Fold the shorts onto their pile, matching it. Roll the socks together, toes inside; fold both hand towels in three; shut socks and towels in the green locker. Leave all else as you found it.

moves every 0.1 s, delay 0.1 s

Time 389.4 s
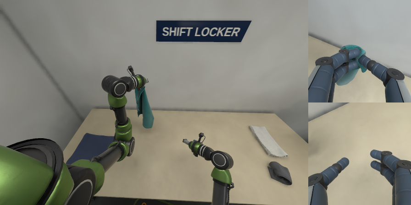C541 R561662336502574567596518478040t500471646i512528647m488528647e555659219 L480580385502558582595472517000t500506642i512492644m488492644e459637316 E515542

hold
hold
hold
hold
hold
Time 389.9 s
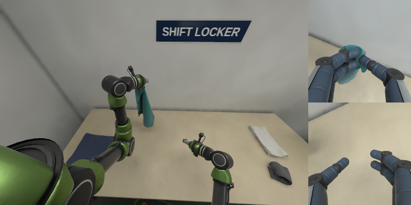C541 R561662336502574567596518478040t500471646i512528647m488528647e555659219 L480580385502558582595472517000t500506642i512492644m488492644e459637316 E515542

hold
hold
hold
hold
hold
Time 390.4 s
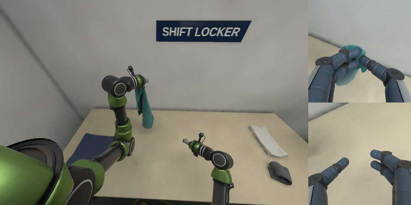C541 R561662336502574567596518478040t500471646i512528647m488528647e555659219 L480580385502558582595472517000t500506642i512492644m488492644e459637316 E515542

hold
hold
hold
hold
hold
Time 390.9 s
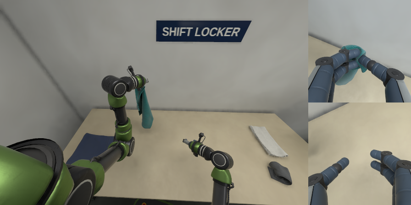C541 R561662336502574567596518478040t500471646i512528647m488528647e555659219 L480580385502558582595472517000t500506642i512492644m488492644e459637316 E515542

hold
hold
hold
hold
hold
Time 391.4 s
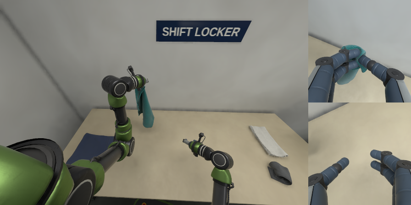C541 R561662336502574567596518478040t500471646i512528647m488528647e555659219 L480580385502558582595472517000t500506642i512492644m488492644e459637316 E515542

hold
hold
hold
hold
hold
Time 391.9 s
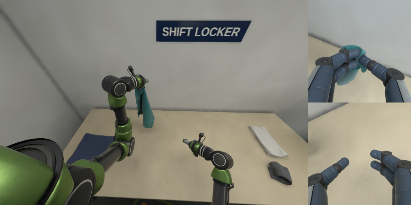C541 R561662336502574567596518478040t500471646i512528647m488528647e555659219 L480580385502558582595472517000t500506642i512492644m488492644e459637316 E515542

hold
hold
hold
hold
hold
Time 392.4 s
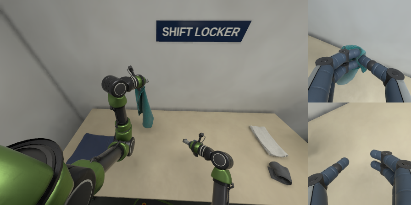C541 R561662336502574567596518478040t500471646i512528647m488528647e555659219 L480580385502558582595472517000t500506642i512492644m488492644e459637316 E515542

hold
hold
hold
hold
hold
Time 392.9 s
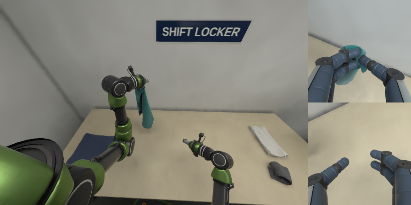C541 R561662336502574567596518478040t500471646i512528647m488528647e555659219 L480580385502558582595472517000t500506642i512492644m488492644e459637316 E515542

hold
hold
hold
hold
hold
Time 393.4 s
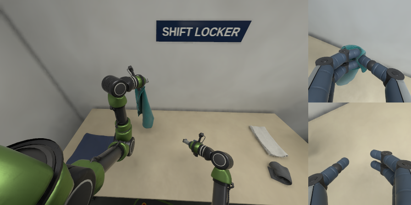C541 R561662336502574567596518478040t500471646i512528647m488528647e555659219 L480580385502558582595472517000t500506642i512492644m488492644e459637316 E515542

hold
hold
hold
hold
hold
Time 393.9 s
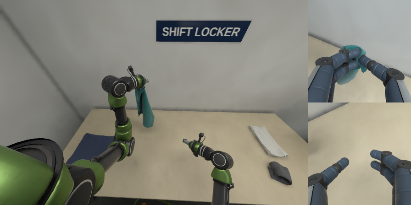C541 R561662336502574567596518478040t500471646i512528647m488528647e555659219 L480580385502558582595472517000t500506642i512492644m488492644e459637316 E515542

R500500498502500498500 L509500498
R499500497503499496500i500499500m500499500 L518502498501501500500
R499500497504499495500 L526504497
R499500496504499495500t500501500 L528505497500502500500
R500500496504499495500 L528505497500502500500
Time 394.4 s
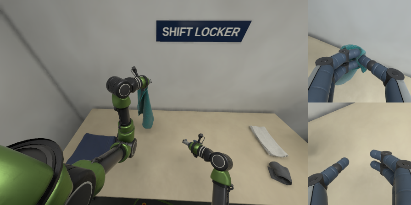C541 R561662335504572570597514480039t500471646i512527647m488527647e554658216 L487582385503557582595472516000t500506642i512492644m488492644e463638314 E515542

R500500496504499495500i500499500m500499500 L528505498500502500500
R499499497504499495500 L527505498501502500500
R499499497504499494500 L527505498
R499499497503499494500 L527505497500502500500
R499500496503499494500t500501500i500499500m500499500 L528505497500502500500
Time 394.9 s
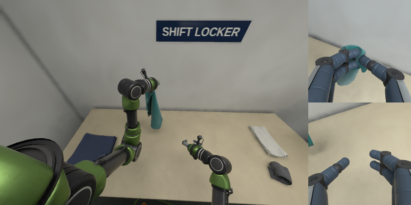C541 R561662334509567573598507482037t500472646i512527647m488527647e554658212 L498584385505557582595472514000t500506642i512492644m488492644e470639311 E515542

R499500496504499495500 L528505497500502500500
R498500497504499495500t500501500m500499500 L528505497
R497500498504499495500 L527505497500502499500
R496500499504499495500 L526506497
R494501500504500496500 L526508497501502500500
